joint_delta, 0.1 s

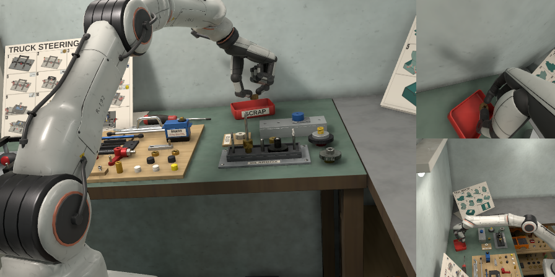R joints 3 46 53 -47 63 34, 868 -123 53, 1 -2 -100, 73 -69 2, 5, tips 24 47 155, 25 83 157, 9 64 89, -15 61 79, -31 60 72. Torso joints 409. Base. Camera -377 -433 400, 88 33 -34, 32 -94 -11

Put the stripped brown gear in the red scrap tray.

R498505494495498512495t502508496i501492496m500499501r500500500l501499501 B500500500
